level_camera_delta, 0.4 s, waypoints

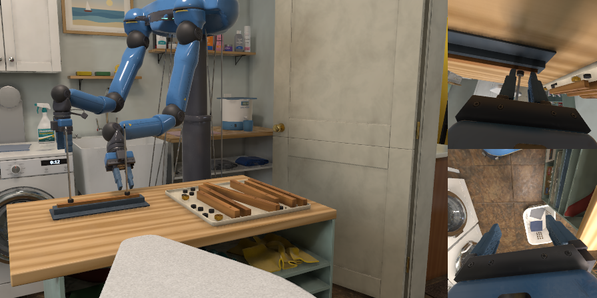R -663 264 1671, 0 100 0, 62 0 -79, 94. L -336 342 1352, 32 74 -58, 87 0 48, 28. Base. Camera 1245, 0 16 99, 100 0 0

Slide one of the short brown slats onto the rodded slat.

R500500500 L547492533508501505504 B500500500
